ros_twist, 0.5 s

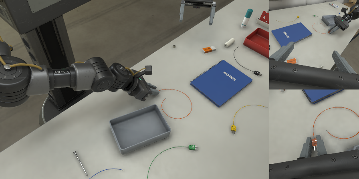R 585 74 17, 28 67 -68, 92 -39 0, 15. L 528 388 152, 49 -72 -49, -83 -56 0, 110. Camera 925 -381 725, -44 45 -78, 72 70 0

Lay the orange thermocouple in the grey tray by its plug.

right_twist: {linear: {x: 0.000, y: -0.007, z: 0.090}, angular: {x: 0.00, y: 0.00, z: 0.00}}
right_gripper: {position: 0.000}
left_twist: {linear: {x: 0.000, y: 0.000, z: 0.000}, angular: {x: 0.00, y: 0.00, z: 0.00}}
left_gripper: {position: 0.110}
